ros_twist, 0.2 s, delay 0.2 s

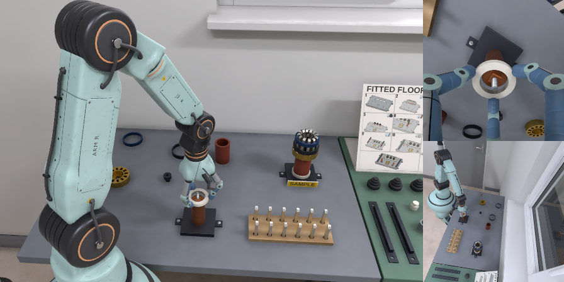R 261 -207 983, 1 0 -100, 0 100 0, 56, tips 0 -36 146, 32 18 146, -30 17 146. Base. Camera -472 -295 1755, 78 5 -62, 6 -100 -1

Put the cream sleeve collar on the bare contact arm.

twist: {linear: {x: 0.000, y: 0.000, z: -0.041}, angular: {x: 0.00, y: 0.00, z: 0.00}}
gripper: {position: 0.041}
thumb: {thumb_x: 0.000, thumb_y: 0.000, thumb_z: 0.000}
index: {index_x: 0.000, index_y: 0.000, index_z: 0.000}
middle: {middle_x: 0.000, middle_y: 0.000, middle_z: 0.000}
cmd_vel: {linear: {x: 0.000, y: 0.000}, angular: {z: 0.00}}
